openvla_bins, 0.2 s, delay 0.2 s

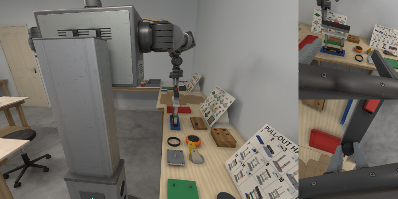R 233 -123 1178, 2 95 33, -87 17 -46, 23. L -235 -169 1026, 98 17 -6, -11 33 -94, 110. Base. Camera 1353, -2 -94 -33

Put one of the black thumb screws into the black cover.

127 128 128 130 206 155 0 128 128 128 128 128 128 255 128 128 128
